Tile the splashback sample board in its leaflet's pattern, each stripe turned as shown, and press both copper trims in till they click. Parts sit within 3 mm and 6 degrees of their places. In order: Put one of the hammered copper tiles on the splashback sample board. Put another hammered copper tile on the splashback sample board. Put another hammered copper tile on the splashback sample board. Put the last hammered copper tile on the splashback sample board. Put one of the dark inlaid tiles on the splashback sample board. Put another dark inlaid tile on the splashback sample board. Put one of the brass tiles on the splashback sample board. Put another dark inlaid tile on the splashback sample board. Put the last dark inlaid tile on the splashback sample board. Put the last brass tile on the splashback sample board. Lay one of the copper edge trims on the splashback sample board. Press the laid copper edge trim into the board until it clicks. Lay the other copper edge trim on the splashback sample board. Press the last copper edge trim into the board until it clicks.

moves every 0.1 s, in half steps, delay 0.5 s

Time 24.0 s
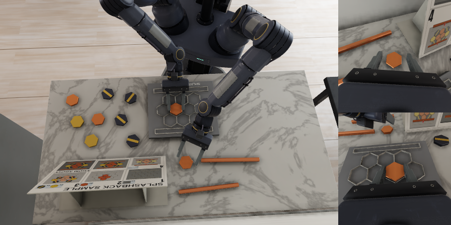C568 R510765364505559419400500493049e457673428 L520763309468563429409500541067e580667383

hold
hold
R501486503 L498516499500502500500
R498472504498500499509 L495534496
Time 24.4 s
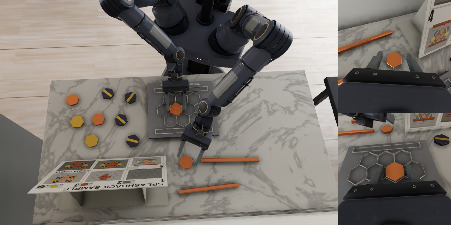C568 R510766364505559419400500494058e456674427 L520763309468563429409500541067e580667383

R488454503 L496538494500502500500
R470444504 L497526497498502499474
R439450510502502501500 L498514499
R413468514 L499506502
R397486515503502499500
R392494515503504499500
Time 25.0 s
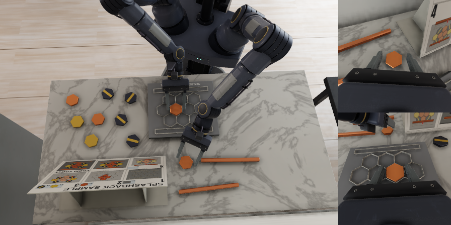C568 R510763364505559419400500493058e456672429 L520766308467563430409500542067e580670380

R392498515 L499500502
R392498515502504501500
R391500515
R393498514502504501500 L501500503500500500490
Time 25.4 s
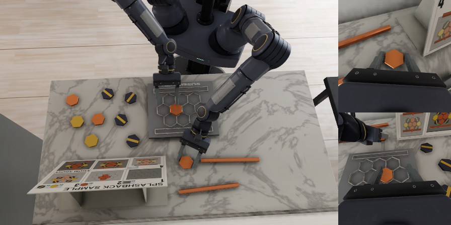C568 R498754365504559420400500494067e451663443 L519771307467563430410500543051e581674378

R392498515
R397498515502502501500
R392500515502504501500
R393498514
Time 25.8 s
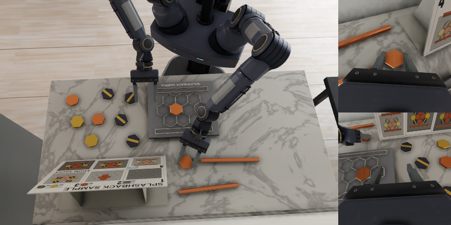C568 R475753368503561420400500497067e441661458 L519771307467563430410500543049e581674377

R395500514501504498500
R395500514503504499500
R395498514502504501500
R395498514
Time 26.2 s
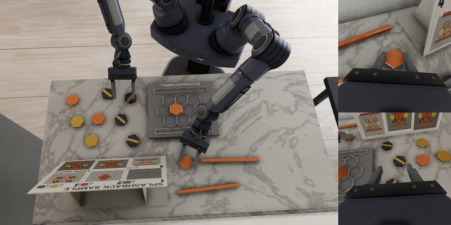C568 R452754371501562421400500499067e434662470 L519771307467563430410500543048e581674377

R392500515502504501500
R398504513e474532515
R407516513e469542510
R420528512500504500500e469546506
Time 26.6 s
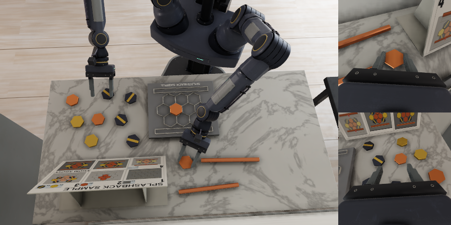C568 R428754374499563422400500501067e428667480 L519771307467563430410500543048e581674377

R448538509e473544501
R477538503e477538496
R493524501e488522497
Re497508497
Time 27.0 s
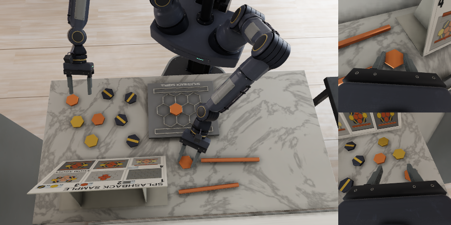C568 R406754376497564423400500503067e423672484 L519771307467563430410500543048e581674377

hold
hold
hold
hold
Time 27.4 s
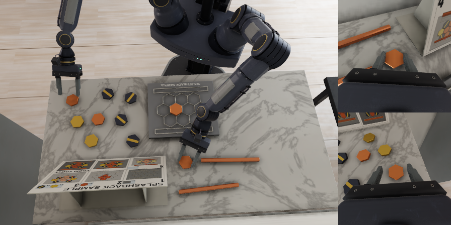C568 R393762378496564423400500505067e417682485 L519771307467563430410500543048e581674377

R504498502
R506498501
hold
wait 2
L502486501
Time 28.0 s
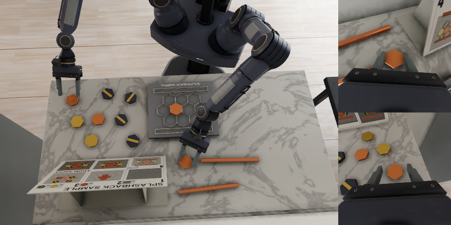C568 R393763378496564423400500505067e417682485 L519771307467563430410500543048e581674378

L502472501
L502446505500504500500
L501432518500510500500
L505430548500518500500
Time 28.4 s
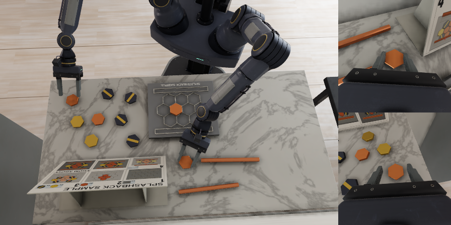C568 R394763378496564423400500505067e417682485 L519771307467563430410500543048e581674378

L505444581500526500500
L508466600500528500500
L506484608502528501500
L507496613501530503500
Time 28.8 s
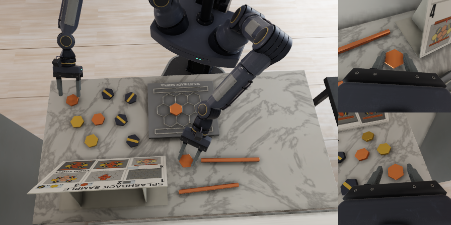C568 R394763378496564423400500505067e417682485 L519765308466563430410500544048e581670381

L507500613499530502500
L508500613500530500500
L507504613500530500500e544496520
L505516605500526500500
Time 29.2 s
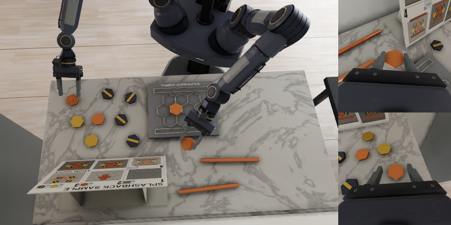C568 R394763378496564423400500505067e417682485 L520753325454563438420501560048e591660390

L506526590502522501500
L504538561502514501500
L502540529
L501528512
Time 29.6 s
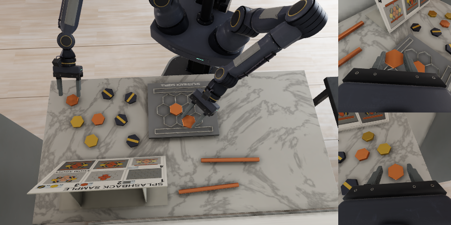C568 R394763378496564423400500505067e417682485 L521753349442563449434501576048e604658396

hold
hold
hold
L502504501500502500500
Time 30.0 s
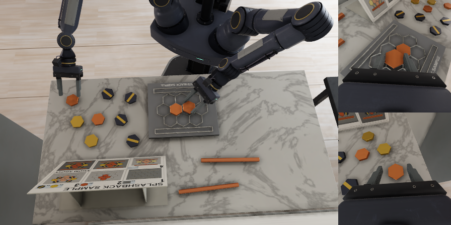C568 R394763378496564423400500505067e417682485 L522760365435563457445500583048e610661394

L502512501
L504514502
L504512502
L502508501
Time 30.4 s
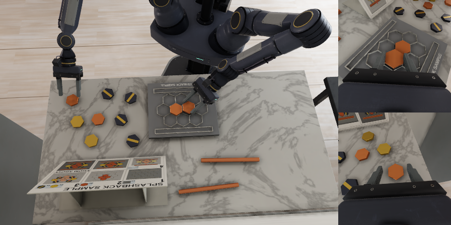C568 R394763378496564423400500505067e417682485 L522762366435563457445500583048e610665391

L502506501499500502510
hold
L501500503500500500500
hold
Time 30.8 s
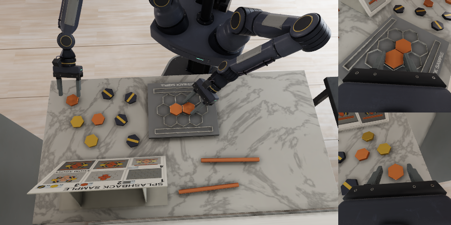C568 R394763378496564423400500505067e417682485 L522765365435563458446500584048e610667389

hold
hold
R500516496500498500500 L502486501
R499534493 L503472499500500500475
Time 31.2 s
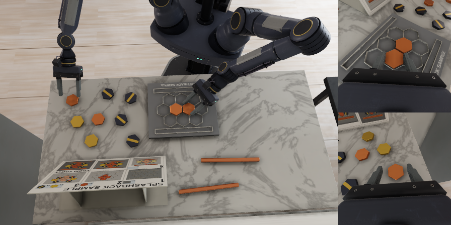C568 R394763378496564423400500505067e417682485 L522766365435563458446500584052e611669387

R499536493 L504458486500502500500
R498526495500500500474 L507450466501506498500
R502516496 L513458436502510496500
R503506499 L518474412502514495500
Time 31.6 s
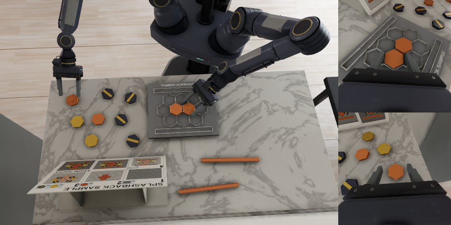C568 R394763378496564423400500505067e417682485 L522766366435563458446500584058e610668387

L522488396502516495500
R502498501 L522496396502518495500
L523500394503518493500
L522500396502516495500e509554456
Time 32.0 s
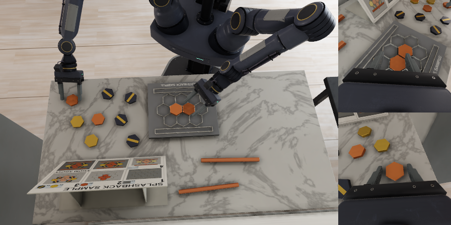C568 R393770376497564423400500504067e414688483 L523757360434564460448500586054e612662395

L522498396501516498500e510566452
L523498394501516503500
L521498393499516506500
L521498395497516507500
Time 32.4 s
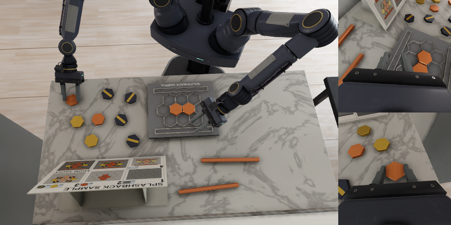C568 R393771376497564423400500504049e414689483 L526755341433567468457500590033e618667393

L521498395496516509500
L522500398496516509500
L520508410497514507500
L515512428498510505500
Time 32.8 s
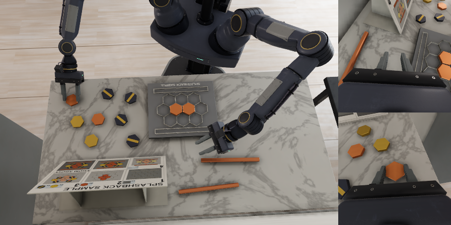C568 R393771376497564423400500504049e414689483 L531755316430568479471499596033e619680383

L512520444498506504500
L507532464499502502500
L506532481
L503516493
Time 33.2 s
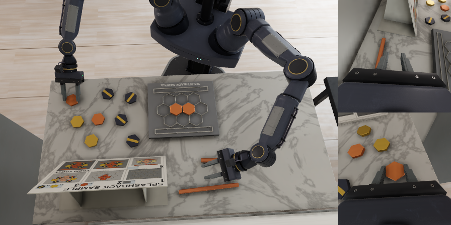C568 R393771376497564423400500504049e414689483 L536755294424564487483500599033e614698372

L503502499
hold
L501498503500500500500
L501498503
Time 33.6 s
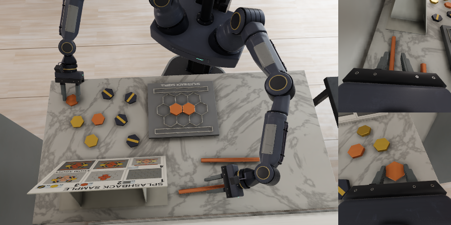C568 R393771376497564423400500504049e414689483 L538761283422562491488499599033e602713365

hold
R501492503
R501482503
R502462501
R504440500
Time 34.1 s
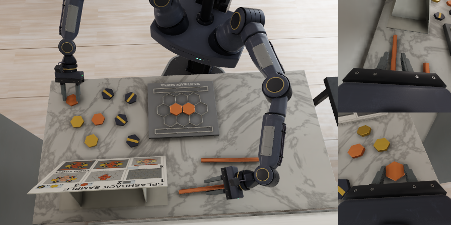C568 R393771376497564423400500504049e414689483 L538762282422562490487500599033e600715364

R522426501
R549426502500498500500
R578436502500498500500
R598460500500496500500
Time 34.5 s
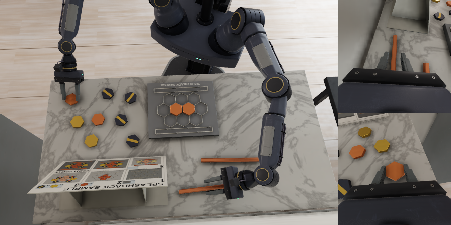C568 R393769376497564423400500504049e414688483 L538762282422562490487500599033e600715364

R607482502
R608494502500496500500
R611496501
R609498501500498500500
